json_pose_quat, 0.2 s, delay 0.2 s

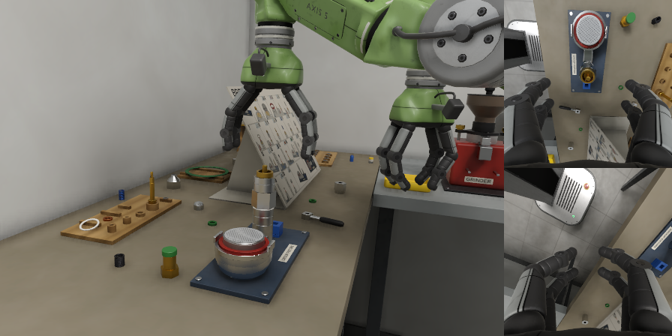R 291 -117 130, 0 0 -100, 86 50 0, 31, tips 18 -23 146, 18 24 147, -18 24 147, -18 -24 147. L 515 -21 182, 1 0 -100, 100 4 1, 112, tips 19 64 147, 18 -64 147, -18 -64 147, -18 64 147. Base. Camera 318 573 287, 34 -91 -22, -93 -36 3
{"right": {"position": [0.291, -0.117, 0.130], "rotation": [0.001, -0.498, -0.867, 0.000], "gripper": 0.031, "thumb": [0.018, -0.023, 0.146], "index": [0.018, 0.024, 0.147], "middle": [-0.018, 0.024, 0.147], "ring": [-0.018, -0.024, 0.147]}, "left": {"position": [0.515, -0.021, 0.182], "rotation": [0.005, 0.694, 0.720, 0.003], "gripper": 0.112, "thumb": [0.019, 0.064, 0.147], "index": [0.018, -0.064, 0.147], "middle": [-0.018, -0.064, 0.147], "ring": [-0.018, 0.064, 0.147]}, "base": [0.000, 0.000, 0.000]}

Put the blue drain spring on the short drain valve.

{"right": {"thumb": [0.018, -0.024, 0.146], "middle": [-0.018, 0.023, 0.147]}, "left": {"position": [0.515, -0.022, 0.204], "rotation": [-0.001, 0.658, 0.753, 0.000], "gripper": 0.107, "thumb": [0.019, 0.062, 0.147], "index": [0.018, -0.060, 0.147], "middle": [-0.018, -0.061, 0.147], "ring": [-0.018, 0.060, 0.147]}}
